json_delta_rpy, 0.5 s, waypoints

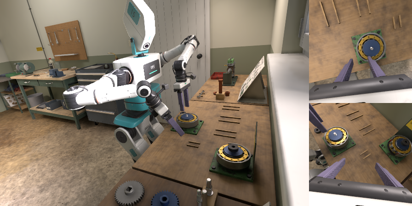R 416 -304 916, 33 38 -87, 75 -67 -1, 119. L 367 -37 904, 7 -1 -100, -10 -99 1, 58. Base. Camera 755 -1018 1363, -49 79 -36, 87 48 -12

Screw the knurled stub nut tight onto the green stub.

{"right": {"position": {"x": -0.2, "y": 0.3, "z": 0.3}, "rotation": {"roll": -0.1, "pitch": 0.0, "yaw": 0.0}}, "left": {"position": {"x": -33.9, "y": 59.9, "z": -18.9}, "rotation": {"roll": 0.5, "pitch": 2.8, "yaw": 41.4}}}
